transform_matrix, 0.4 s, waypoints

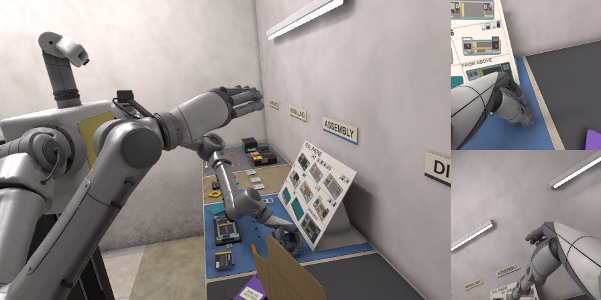R 508 -223 552, 36 90 -24, 88 -25 41, 104, tips 9 -10 133, 25 112 135, 7 113 135, -11 113 131. L 656 -18 7, 4 -42 -91, -98 -20 4, 0, tips 18 -42 123, 19 -60 125, 7 -47 75, -11 -44 66. Base. Camera 512 -777 628, -4 96 -28, 99 0 -13
right matrix: -0.308 0.880 0.362 0.508 0.358 -0.245 0.901 -0.223 0.881 0.407 -0.240 0.552; gripper: 0.104; thumb: 0.009 -0.010 0.133; index: 0.025 0.112 0.135; middle: 0.007 0.113 0.135; ring: -0.011 0.113 0.131
left matrix: 0.195 -0.980 0.044 0.656 -0.885 -0.195 -0.422 -0.018 0.422 0.044 -0.906 0.007; gripper: 0.000; thumb: 0.018 -0.042 0.123; index: 0.019 -0.060 0.125; middle: 0.007 -0.047 0.075; ring: -0.011 -0.044 0.066
base: 0.000 0.000 0.000

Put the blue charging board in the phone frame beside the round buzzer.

right matrix: -0.308 0.880 0.362 0.508 0.358 -0.245 0.901 -0.223 0.882 0.407 -0.239 0.552
left matrix: 0.162 -0.987 0.018 0.637 -0.889 -0.154 -0.431 -0.007 0.428 0.054 -0.902 0.041; thumb: 0.019 -0.048 0.121; index: 0.020 -0.054 0.122; middle: 0.007 -0.047 0.073; ring: -0.011 -0.045 0.065
